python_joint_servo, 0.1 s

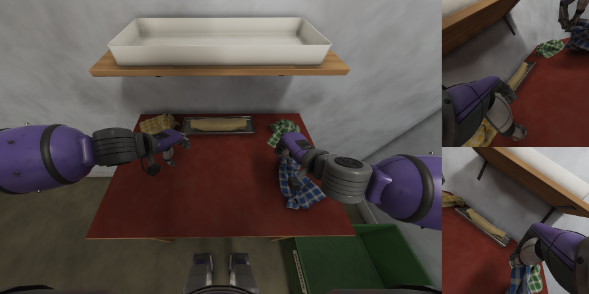R joints 66 76 -93 143 -6 -59 90, 372 -191 156, 33 8 -94, 93 13 34, 0, tips 11 43 125, 18 51 125, 3 51 127, -13 47 122. L joints 75 67 -91 134 29 -50 57, 375 142 139, 9 -5 -99, -87 48 -10, 60, tips 15 -9 124, 21 -84 125, 4 -84 125, -12 -85 121. Torso joints 522. Base. Head 0 54. Camera 97 0 568, 58 0 -81, 0 -100 0
right.servo_j([1.150, 1.324, -1.621, 2.488, -0.102, -1.025, 1.565])
right.gripper.move(0.000)
right.move_thumb(0.011, 0.043, 0.125)
right.move_index(0.018, 0.051, 0.125)
right.move_middle(0.003, 0.051, 0.127)
right.move_ring(-0.013, 0.047, 0.122)
left.servo_j([1.305, 1.174, -1.590, 2.344, 0.498, -0.871, 0.998])
left.gripper.move(0.060)
left.move_thumb(0.015, -0.009, 0.124)
left.move_index(0.021, -0.084, 0.125)
left.move_middle(0.004, -0.084, 0.125)
left.move_ring(-0.012, -0.085, 0.121)
torso.move(0.522)
base.move(0.000, 0.000, 0.000)
head.move(-0.001, 0.949)

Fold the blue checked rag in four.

right.servo_j([1.175, 1.377, -1.602, 2.507, -0.080, -0.910, 1.516])
right.move_thumb(0.017, 0.069, 0.114)
right.move_index(0.020, 0.034, 0.119)
right.move_middle(0.005, 0.042, 0.122)
left.move_thumb(0.015, -0.008, 0.124)
head.move(-0.002, 0.947)
